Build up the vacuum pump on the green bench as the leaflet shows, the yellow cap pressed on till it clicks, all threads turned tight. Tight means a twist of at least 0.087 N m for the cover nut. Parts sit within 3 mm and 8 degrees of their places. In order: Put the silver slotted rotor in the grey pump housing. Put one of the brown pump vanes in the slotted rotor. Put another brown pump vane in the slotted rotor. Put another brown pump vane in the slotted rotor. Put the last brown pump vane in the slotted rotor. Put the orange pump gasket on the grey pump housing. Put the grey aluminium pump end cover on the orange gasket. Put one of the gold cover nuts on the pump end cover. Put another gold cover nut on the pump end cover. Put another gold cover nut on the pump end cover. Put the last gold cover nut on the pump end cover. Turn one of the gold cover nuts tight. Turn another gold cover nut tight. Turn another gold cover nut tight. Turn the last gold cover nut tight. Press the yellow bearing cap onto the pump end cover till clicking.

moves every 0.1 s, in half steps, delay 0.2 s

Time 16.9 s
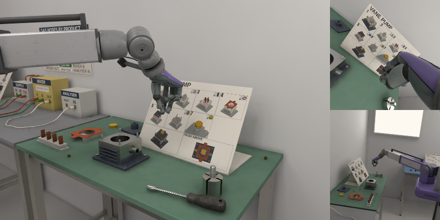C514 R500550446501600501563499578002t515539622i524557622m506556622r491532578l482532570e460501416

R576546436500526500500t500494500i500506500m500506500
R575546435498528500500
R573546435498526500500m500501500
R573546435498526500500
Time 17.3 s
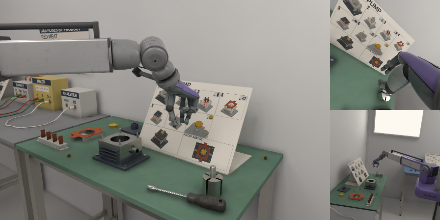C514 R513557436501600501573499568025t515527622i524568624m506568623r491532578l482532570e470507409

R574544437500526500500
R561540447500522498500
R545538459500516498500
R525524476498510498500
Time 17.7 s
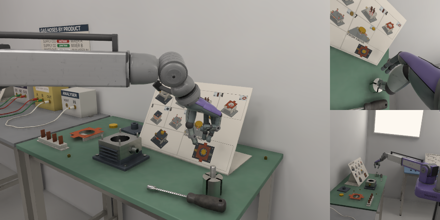C514 R527566423499600501584500555027t515527622i524569623m506569623r491532578l482532570e481515402

hold
R500500498
hold
hold
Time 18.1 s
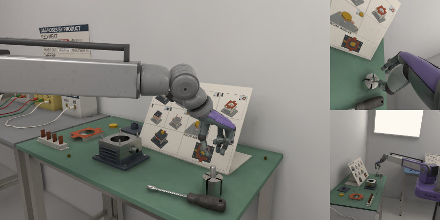C514 R533572418500600500588500548027t515527622i524569623m506569623r491532578l482532570e486520399

R496518503
R496538503
R496552503
R496552501
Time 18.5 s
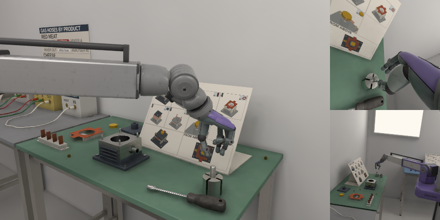C514 R533573418500600500588500548027t515527622i524569623m506569623r491532578l482532570e485520399

R496548501
R498538500
R498524500
hold
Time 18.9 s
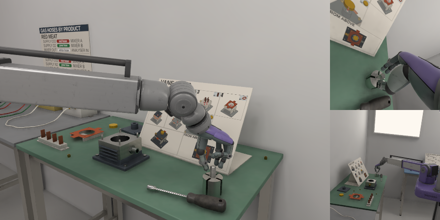C514 R533583418500600500588500548027t515527622i524569623m506569623r491532578l482532570e485529399

hold
hold
Rt500501500i500498500m500498500
Rt500504500i500495500m500495500
Rm500495500
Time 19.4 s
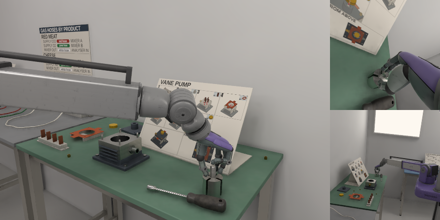C514 R533586418500600500588500548027t515527622i524569623m506569623r491532578l482532570e485532400

Rt500504500i500495500m500495500
Rt500504500i500495499m500495500
Ri500495499m500495500
Rt500503500m500495500
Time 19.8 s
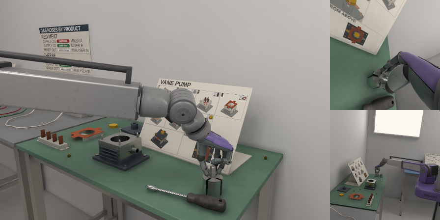C514 R533586418500600500588500548018t515530622i524564623m506564623r491532578l482532570e485532400

Rt500504500m500500499
Rm500500499
Rt500499500
hold
hold
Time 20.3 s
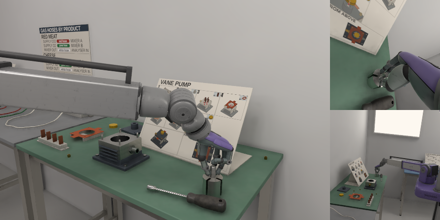C514 R533586418500600500588500548011t515534622i524559622m506562623r491532578l482532570e485532400

Rt500505499i499503501m500498499r500499499
Rt501510497i499501500m500496498r500499496l501499497
Rl502499496
Rt500505499i500501500m500497499r500499496
Ri500501500r500499496l502499496
Rr500499496
Rr500499496l501500497
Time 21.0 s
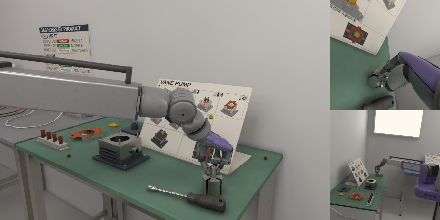C514 R533586418500600500588500548010t515536621i523561622m506561622r492531575l483531567e485532400

Rt500505498r500499496
Ri500499500r500499496l500500498
Rt501506498m500496499r500500496
Rt501510497i500497500m499494498l501500499
Rt502515494i499495499m499492497r500500496l501501498
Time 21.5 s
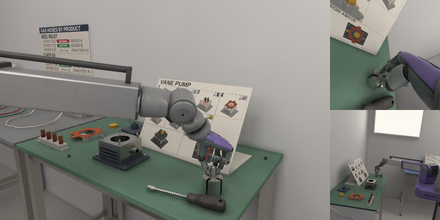C514 R533586418500600500588500548011t515535622i523561622m506561623r492529570l483531562e485532400

Rt502516494r500500496l501500498
Rt502518493i499495499m500490496r500500496l501500498
R500494500r500500496l500500498
R500486500t501518492i499494498m500489495
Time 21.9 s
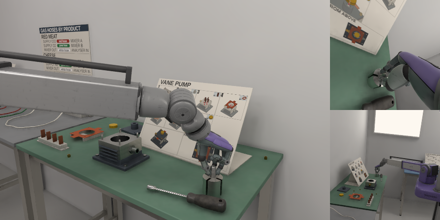C514 R533586418500600500588500548008t515537621i523559622m506560623r492529567l483531559e485532400

R500480500t501520491i499492498m499488495
R498474500t502522489i499491497m499486493l501500500
R496476499t502523489i499491497
Rt502524489i498490497m500484493
